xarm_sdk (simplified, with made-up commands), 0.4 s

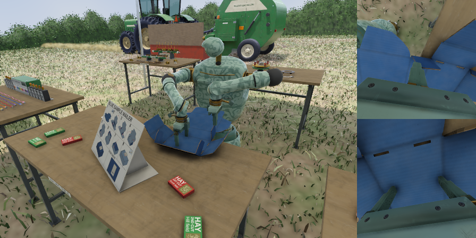R 624 -19 15, 0 0 -100, -100 -6 0, 109. L 494 132 97, -5 0 -100, 100 7 -5, 0. Base. Camera 1502 523 623, -77 -49 -42, -52 85 -4
right.set_servo_cartesian([623.6, -18.6, 15.0, -180.0, -0.2, -86.7])
right.set_gripper_position(844)
left.set_servo_cartesian([494.3, 131.6, 96.9, -176.9, 0.0, 93.9])
left.set_gripper_position(0)
base.move(0.0, 0.0, 0.0)

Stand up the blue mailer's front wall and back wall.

right.set_servo_cartesian([623.4, -18.3, 7.2, -180.0, -0.4, -86.4])
right.set_gripper_position(850)
left.set_servo_cartesian([535.4, 130.4, 99.8, -174.6, -0.1, 93.9])
base.move(0.1, -0.1, 0.0)
